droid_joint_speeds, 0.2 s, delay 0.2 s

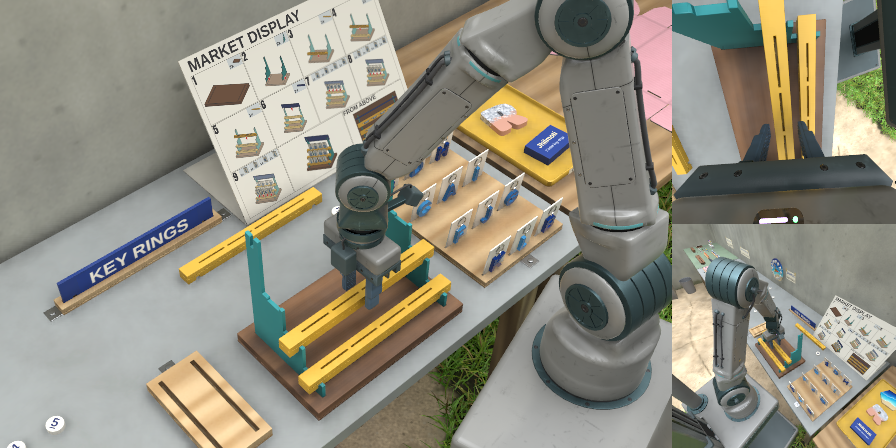R joints 19 15 38 135 -16 35 -44, 389 88 899, 0 0 -100, -96 27 0, 39. Torso joints 479. Base. Camera -35 821 1895, 38 -59 -71, -84 -54 0

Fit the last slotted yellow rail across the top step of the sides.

[-0.15, 0.36, -0.20, -0.58, -0.33, 0.36, 0.11, 0.65, 0.000, 0.000, 0.000, 0.00]
